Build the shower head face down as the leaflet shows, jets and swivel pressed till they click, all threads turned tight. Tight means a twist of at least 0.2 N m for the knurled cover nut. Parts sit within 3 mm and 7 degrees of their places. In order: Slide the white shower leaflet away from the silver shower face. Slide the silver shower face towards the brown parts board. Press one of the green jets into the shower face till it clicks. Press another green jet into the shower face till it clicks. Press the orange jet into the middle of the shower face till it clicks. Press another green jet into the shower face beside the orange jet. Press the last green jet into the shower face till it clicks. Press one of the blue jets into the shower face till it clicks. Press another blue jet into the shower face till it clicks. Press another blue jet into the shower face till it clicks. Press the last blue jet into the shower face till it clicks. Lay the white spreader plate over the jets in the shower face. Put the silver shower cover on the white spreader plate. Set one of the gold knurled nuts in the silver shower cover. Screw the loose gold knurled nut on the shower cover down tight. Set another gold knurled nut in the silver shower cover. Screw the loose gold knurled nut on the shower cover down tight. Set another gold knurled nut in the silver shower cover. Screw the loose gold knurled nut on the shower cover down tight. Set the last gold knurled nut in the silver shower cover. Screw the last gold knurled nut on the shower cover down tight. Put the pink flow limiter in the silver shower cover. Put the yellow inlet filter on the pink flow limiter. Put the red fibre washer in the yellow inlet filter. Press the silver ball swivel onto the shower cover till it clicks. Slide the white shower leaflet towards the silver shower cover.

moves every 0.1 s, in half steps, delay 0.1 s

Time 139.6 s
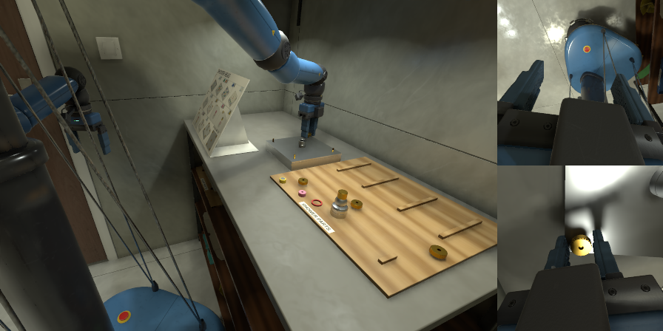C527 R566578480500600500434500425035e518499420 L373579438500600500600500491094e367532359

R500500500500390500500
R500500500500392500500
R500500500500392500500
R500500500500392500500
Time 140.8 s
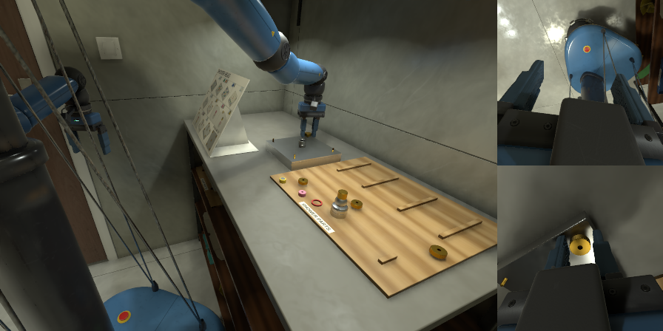C527 R566578480500600500599500510035e518499419 L373579438500600500600500491094e367532359

R500498500500392500500
R498500499500392500500
R500500500500392500500
R500500500500390500500
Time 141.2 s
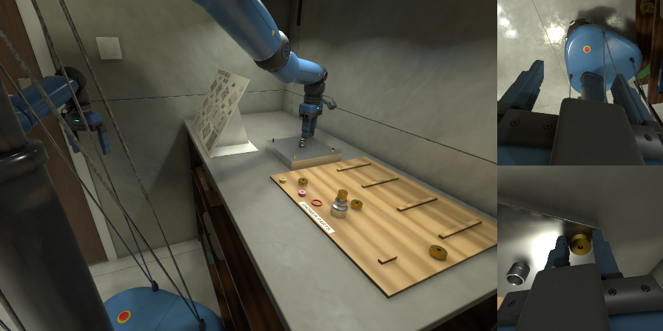C527 R566579480500600500559500581035e518498420 L373579438500600500600500491094e367532359

R500498500501390498500
R500500500501392498500
R500500500500392500500
R500498500500400500500
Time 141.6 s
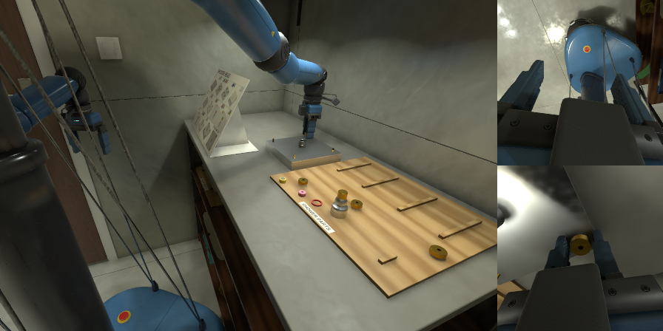C527 R566579480500600500480500598035e518499419 L373579438500600500600500491094e367532359

R500500500500438500500
R500500500500478500500
R500498500
hold
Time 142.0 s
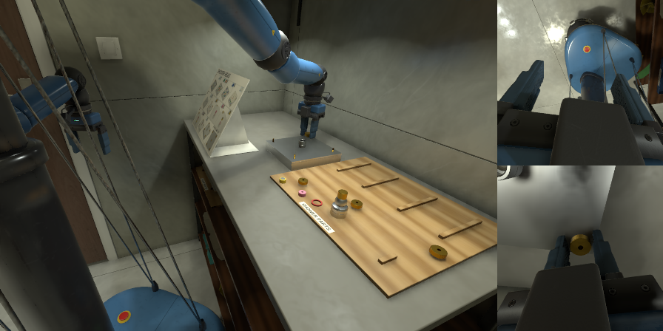C527 R566579480500600500436500577035e518498420 L373579438500600500600500491094e367532359

hold
R500500500500500500466
hold
hold
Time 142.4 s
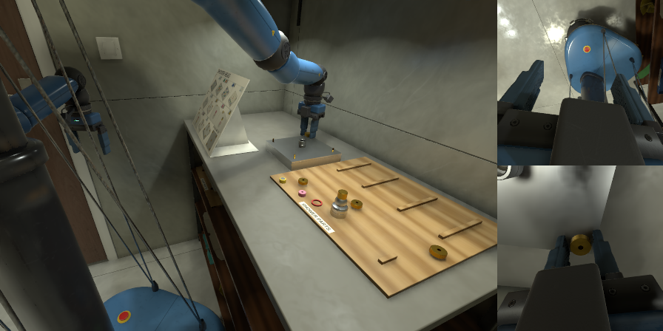C527 R566579480500600500436500577035e518498420 L373579438500600500600500491094e367532359

hold
hold
hold
R500498500500508500500
R500498500500548500500
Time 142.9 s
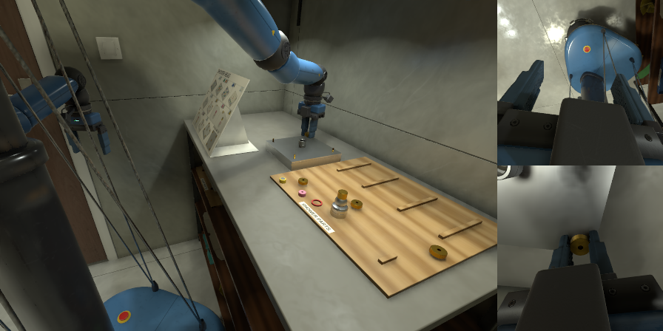C527 R566579480500600500438500578026e518498420 L373579438500600500600500491094e367532359

R500498500500588500500
R500498500500604500500
R500498500500608500500
R500498500500610500500
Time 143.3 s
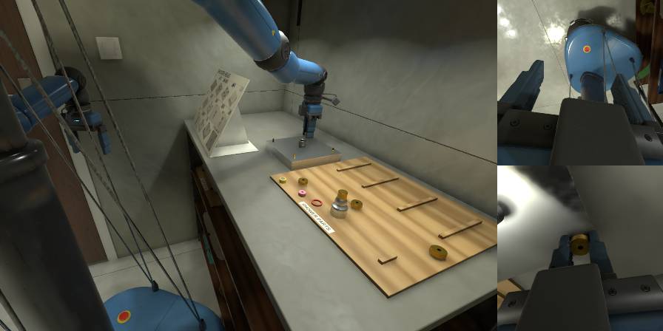C527 R566579480500600500497500600026e518498420 L373579438500600500600500491094e367532359

R500498500500610500500
R500498500500608500500
R500498500500608500500
R500498500500608500500
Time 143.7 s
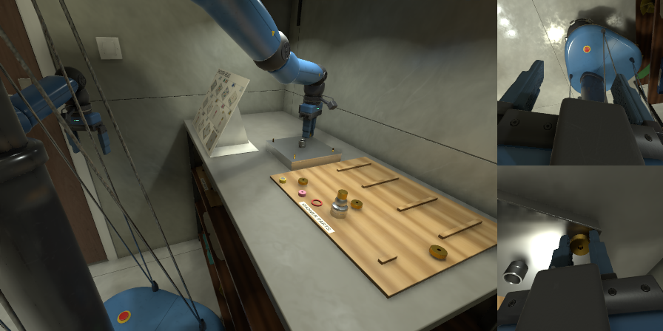C527 R566579480500600500579500562026e518499420 L373579438500600500600500491094e367532359

R500498500500610500500
R500498500500610500500
R500498500500608500500
R500498500500608500500
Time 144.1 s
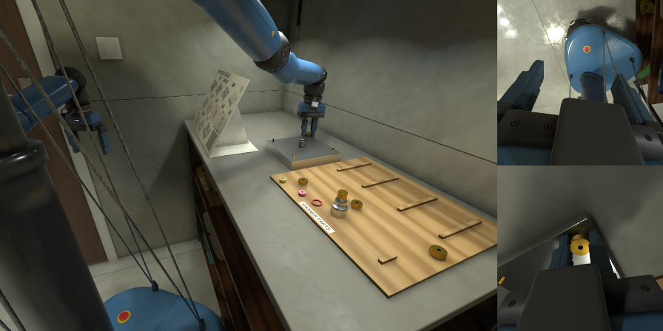C527 R566579480500600500600500493026e518499419 L373579438500600500600500491094e367532359

R500498500500610500500
R500498500500610500500
R500498500500608500500
R500498500500608500500
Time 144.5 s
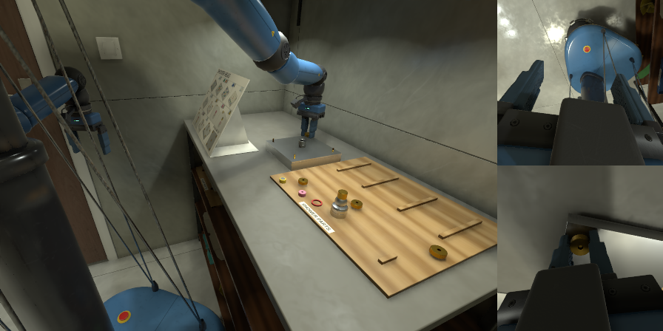C527 R566579480500600500553500415026e518499420 L373579438500600500600500491094e367532359

R500498500500610500500
R500498500500610500500
R500498500500608500500
R501498498500608500500
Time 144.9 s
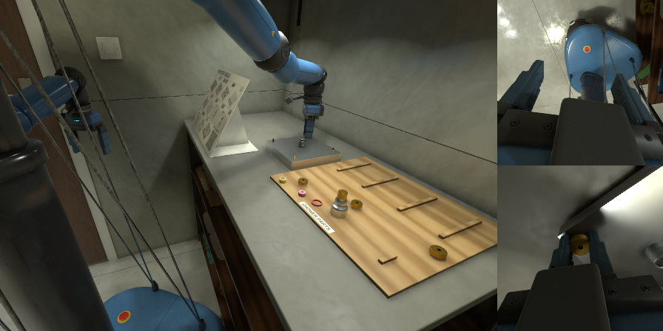C527 R566579480500600500483500401026e518499420 L373579438500600500600500491094e367532359

R501498498500610500500
R501498498500610500500
R501498498500608500500
R500498500500608500500
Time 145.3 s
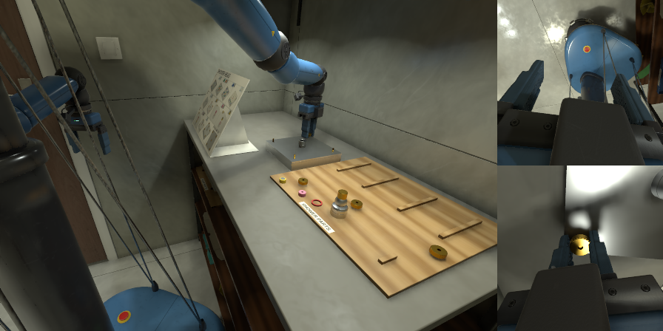C527 R566579480500600500415500447026e518498420 L373579438500600500600500491094e367532359

R500498500500610500500
R501498498500610500500
R501498498500600500510
R501498498500562500508
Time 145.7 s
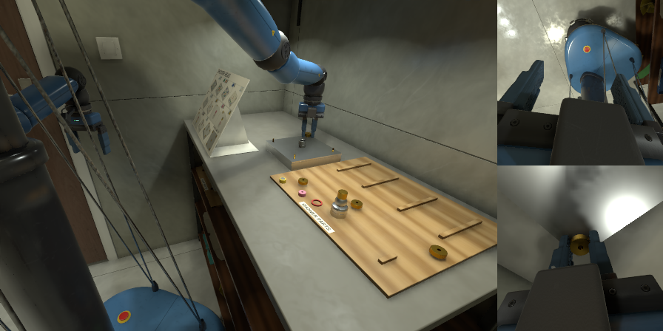C527 R566579480500600500406500534026e518498420 L373579438500600500600500491094e367532359

R501496498500522500500
hold
R498500499500492500500
R497502501500454500500
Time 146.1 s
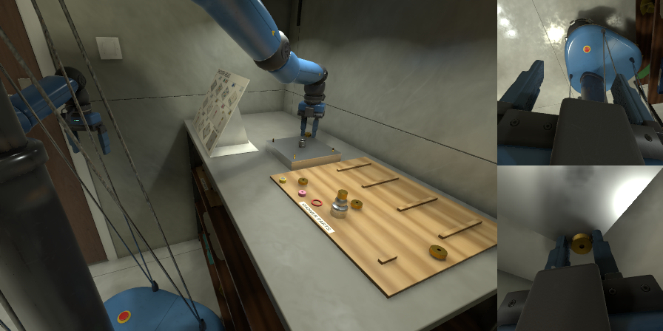C527 R566578480500600500410500543034e518498419 L373579438500600500600500491094e367532359

R499500502500412500500
R500500500500394500500
R500500500500392500500
R500500500500392500500
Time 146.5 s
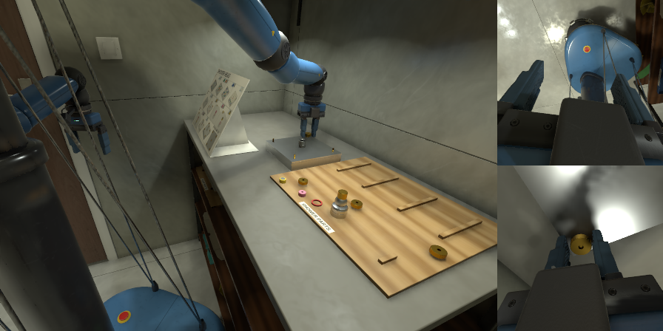C527 R566579480500600500402500479034e518498420 L373579438500600500600500491094e367532359

R500498500500392500500
R498498499500392500500
R498500499500390500500
R500500500500390500500
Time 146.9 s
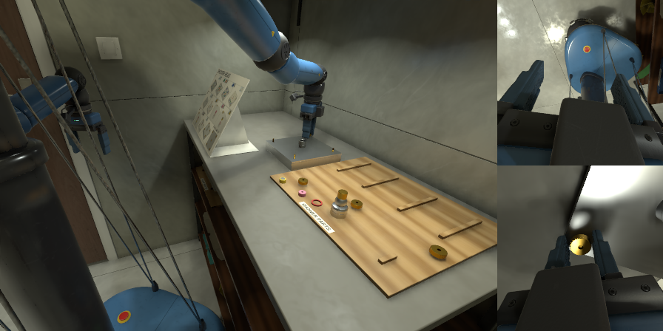C527 R566579480500600500450500414034e518499419 L373579438500600500600500491094e367532359

R500498500500392500500
R500498500500392500500
R500500500500392500500
R500500500500392500500
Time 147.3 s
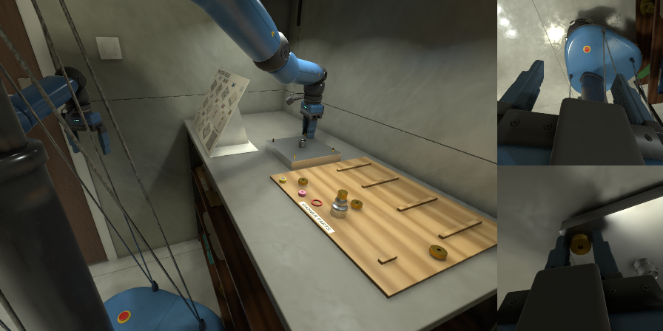C527 R566579480500600500530500405034e518499419 L373579438500600500600500491094e367532359

R500500500500390500500
R500500500500390500500
R501498498500392500500
R499498497500392500500
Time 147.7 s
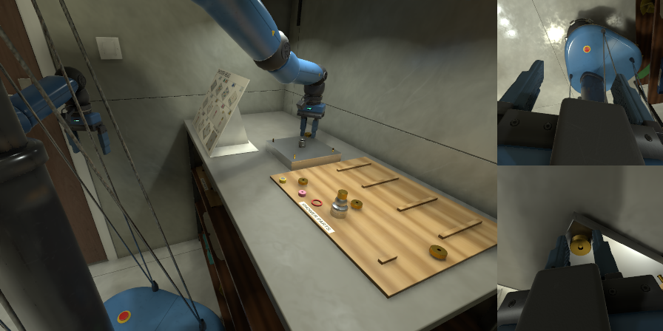C527 R566579480500600500591500459034e518498420 L373579438500600500600500491094e367532359

R498500499500392500500
R500500500500392500500
R500498500500392500500
R500498500500392500500
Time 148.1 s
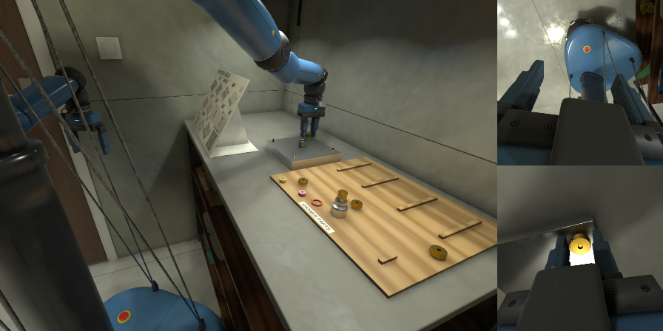C527 R566579480500600500592500539034e518498420 L373579438500600500600500491094e367532359

R500500500500390500500
R500500500501390498500
R500500500501392498500
R500500500500392500500
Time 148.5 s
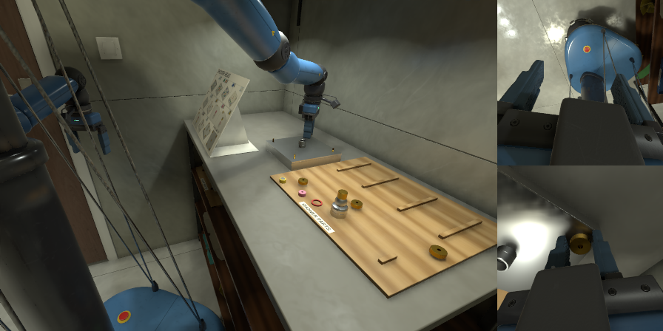C527 R566579480500600500532500595034e518499419 L373579438500600500600500491094e367532359

R500498500500392500500
R500498500500392500500
R500500500500398500500
R500500500500438500500
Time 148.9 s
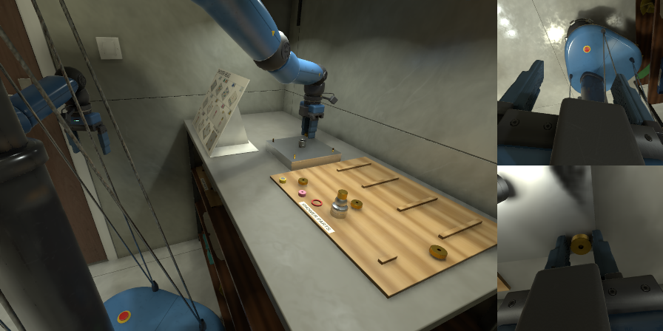C527 R566579480500600500452500588034e518498420 L373579438500600500600500491094e367532359

R498500499500480500500
hold
hold
R500500500500500500466
hold
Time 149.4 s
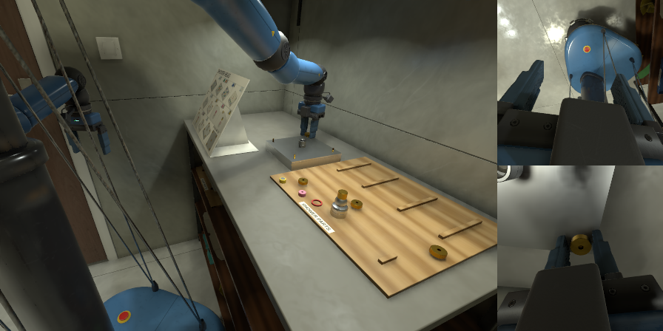C527 R566579480500600500437500578034e518498420 L373579438500600500600500491094e367532359

hold
hold
R500498500500508500500
R500498500500546500500
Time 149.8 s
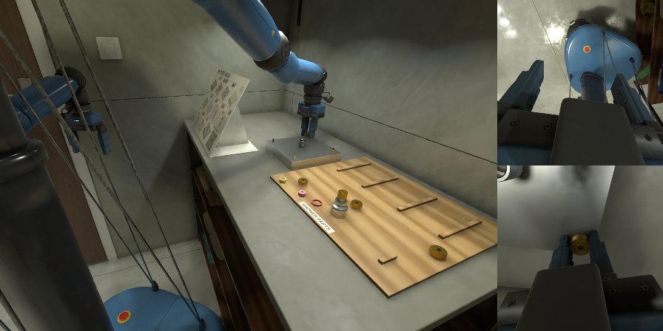C527 R566579480500600500437500578026e518498420 L373579438500600500600500491094e367532359

R500498500500588500500
R500498500500606500500
R500498500500608500500
R500498500500608500500
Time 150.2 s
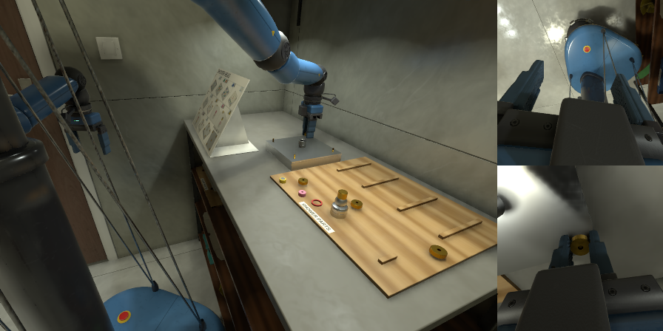C527 R566579480500600500488500599026e518498420 L373579438500600500600500491094e367532359

R501498498500608500500
R501498498500608500500
R501498498500608500500
R500498500500610500500
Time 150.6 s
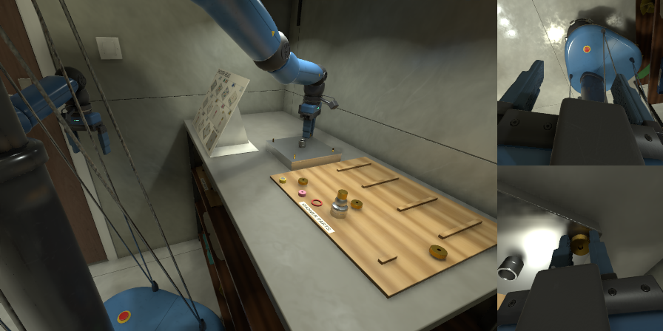C527 R566579480500600500572500569026e518499419 L373579438500600500600500491094e367532359

R500498500500610500500
R500498500500608500500
R501498498500608500500
R501498498500608500500
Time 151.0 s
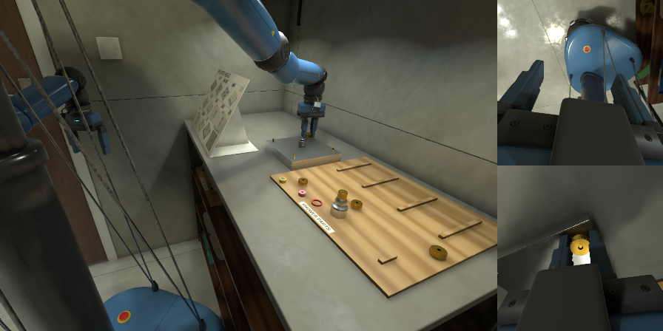C527 R566579480500600500600500503026e518499420 L373579438500600500600500491094e367532359

R501498498500610500500
R500498500500610500500
R500498500500608500500
R500498500500608500500
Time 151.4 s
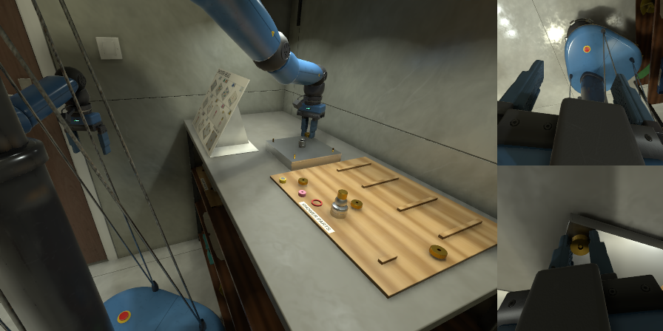C527 R566579480500600500569500428026e518499419 L373579438500600500600500491094e367532359

R500498500500608500500
R500498500500608500500
R500498500500610500500
R500498500500610500500
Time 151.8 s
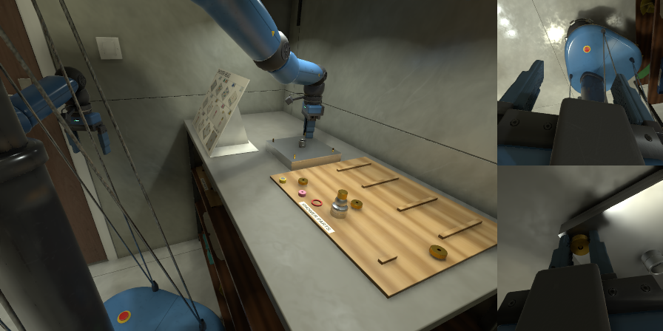C527 R566579480500600500494500400026e518499420 L373579438500600500600500491094e367532359

R500498500500608500500
R500496500500608500500
R500496500500608500500
R500496500500608500500
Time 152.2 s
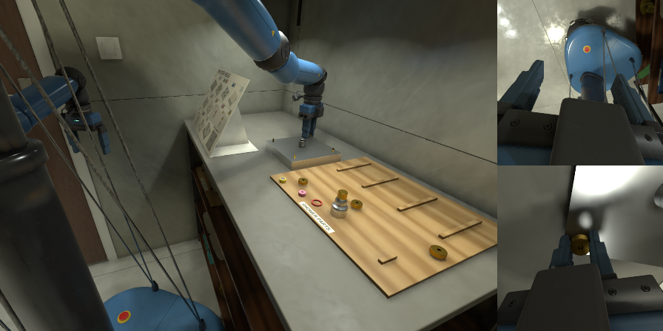C527 R566579480500600500416500446026e518499420 L373579438500600500600500491094e367532359

R500496500500610500500
R500496500500610500500
R500496500500600500510
R500496500500562500508
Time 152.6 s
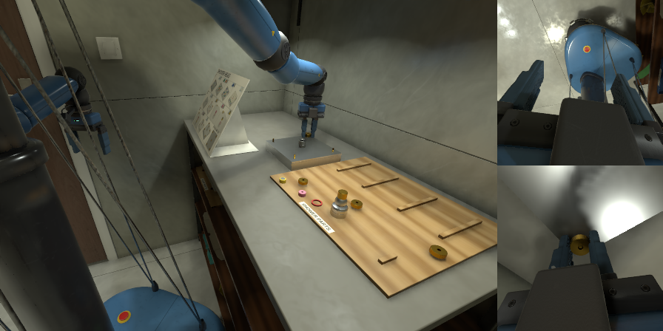C527 R566579480500600500403500526026e518498420 L373579438500600500600500491094e367532359

R500496500500522500500
hold
hold
hold
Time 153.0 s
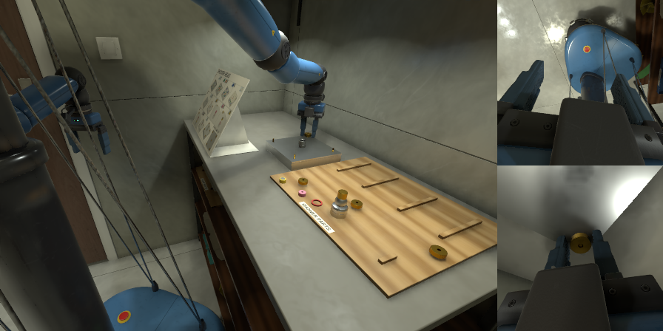C527 R566578480500600500410500543034e518498420 L373579438500600500600500491094e367532359

R500502500500492500500
R500502500500454500500
R498500499500412500500
R498498499500394500500
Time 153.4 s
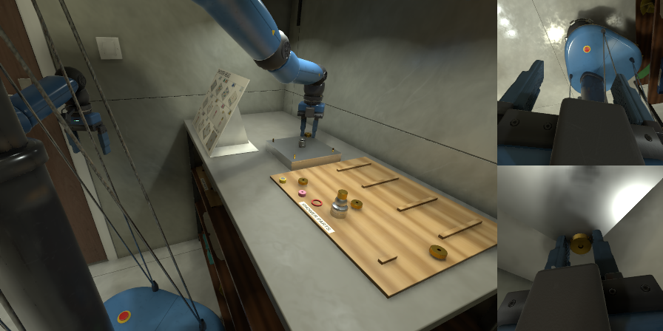C527 R566579480500600500404500529034e518498420 L373579438500600500600500491094e367532359

R500498500500392500500
R500500500500392500500
R500500500500392500500
R500500500500392500500
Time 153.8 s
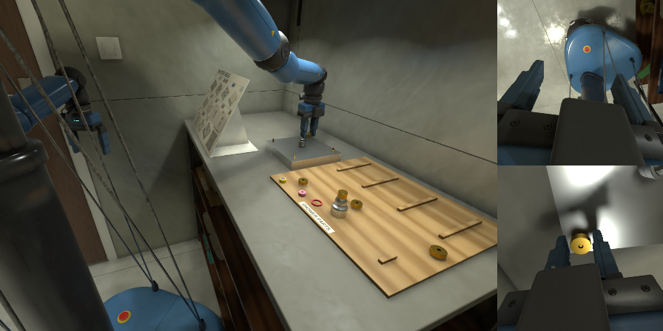C527 R566579480500600500419500441034e518499420 L373579438500600500600500491094e367532359

R501500498500390500500
R499500497500390500500
R498498499500392500500
R500498500500392500500
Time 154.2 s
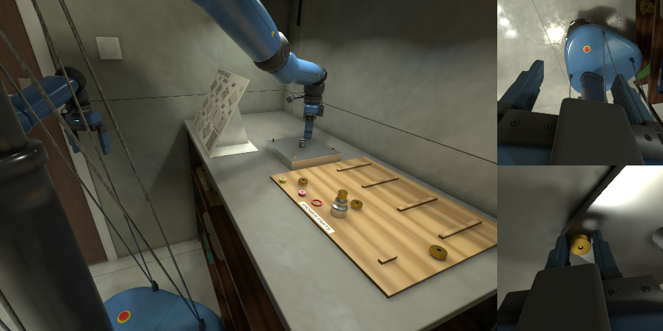C527 R566579480500600500490500401034e518499419 L373579438500600500600500491094e367532359

R500500500499392502500
R500500500500392500500
R500498500500390500500
R498500499500390500500
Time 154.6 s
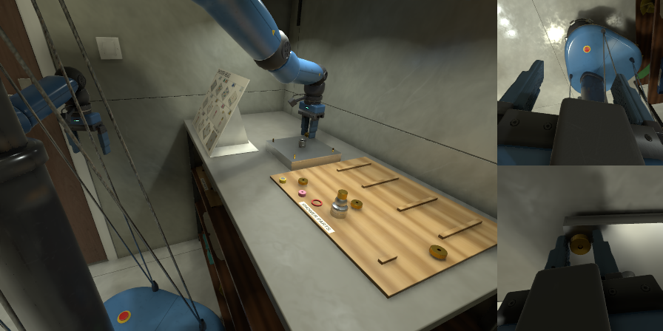C527 R566579480500600500567500426034e518499419 L373579438500600500600500491094e367532359

R500498500500392500500
R500500500500392500500
R500498500500392500500
R500500500500392500500
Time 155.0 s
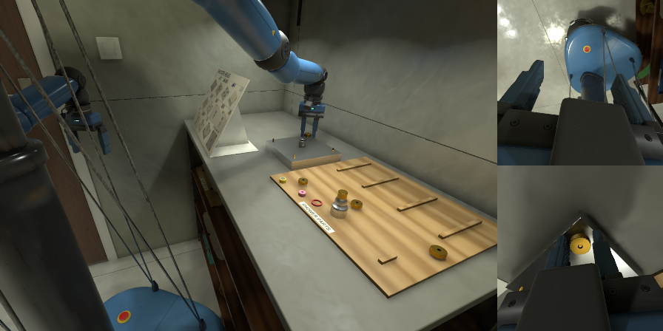C527 R566579480500600500600500500034e518498420 L373579438500600500600500491094e367532359

R500500500500392500500
R500498500500392500500
R500498500501392498500
R500500500501390498500
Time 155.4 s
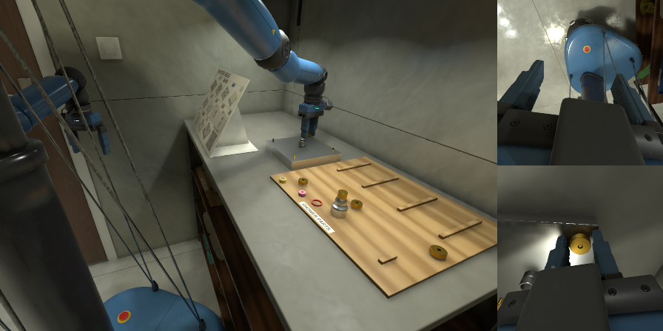C527 R566579480500600500575501566034e519498420 L373579438500600500600500491094e367532359

R498500499500390500500
R500498500500392500500
R500500500500392500500
R500500500500392500500
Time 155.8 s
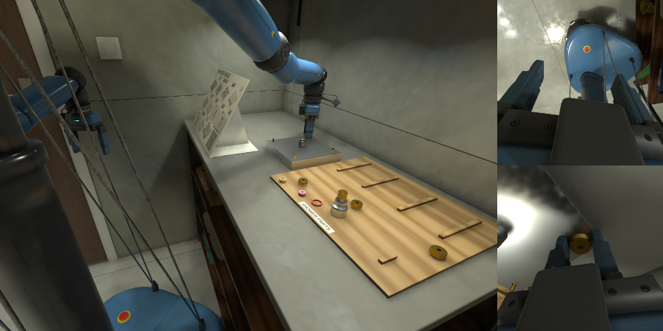C527 R566578480500600500501500600034e518499419 L373579438500600500600500491094e367532359

R500500500500398500500
R500500500500438500500
R500498500500480500500
R500498500
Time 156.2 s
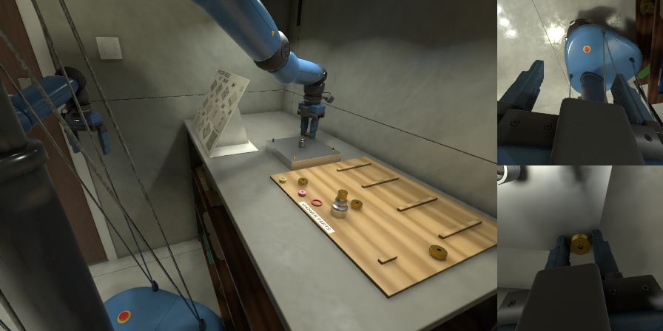C527 R566579480500600500438500578034e518498420 L373579438500600500600500491094e367532359

hold
R500500500500500500466
hold
hold
hold
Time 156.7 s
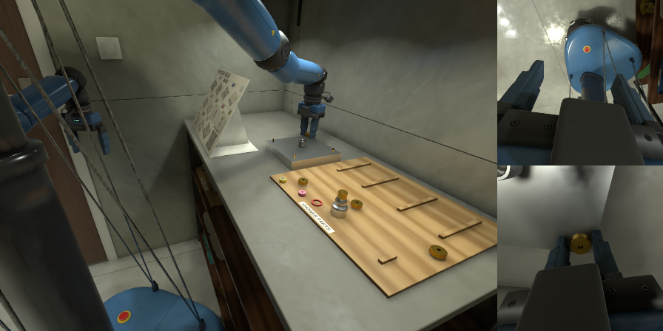C527 R566579480500600500437500577034e518498420 L373579438500600500600500491094e367532359

hold
hold
R500500500500508500500
R500500500500546500500
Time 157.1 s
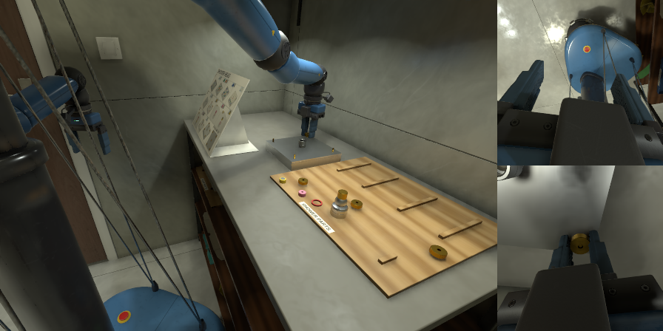C527 R566579480500600500437500578026e518498420 L373579438500600500600500491094e367532359

R500500500500588500500
R500500500500606500500
R500500500500608500500
R500500500500608500500
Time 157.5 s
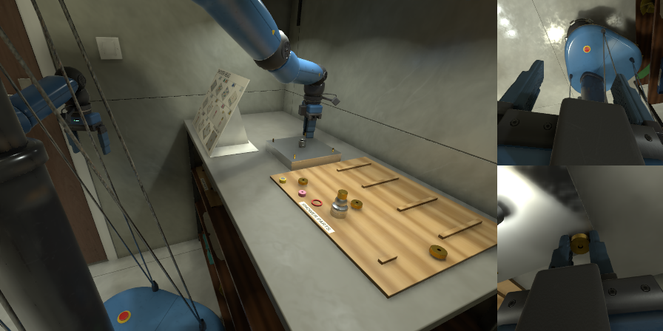C527 R566579480500600500508500600026e518498420 L373579438500600500600500491094e367532359

R500500500500608500500
R500500500500608500500
R500498500500608500500
R500498500500610500500
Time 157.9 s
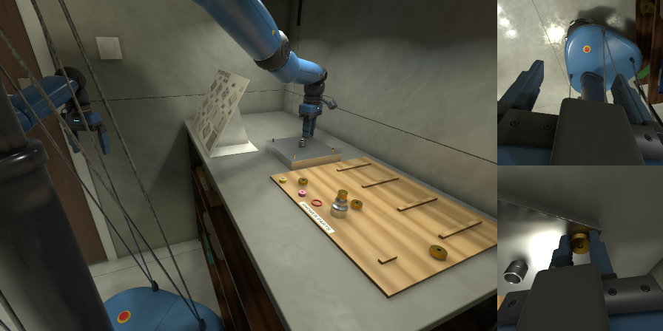C527 R566579480500600500579500561026e518498420 L373579438500600500600500491094e367532359

R500498500500610500500
R500498500500608500500
R500498500500608500500
R500498500500610500500
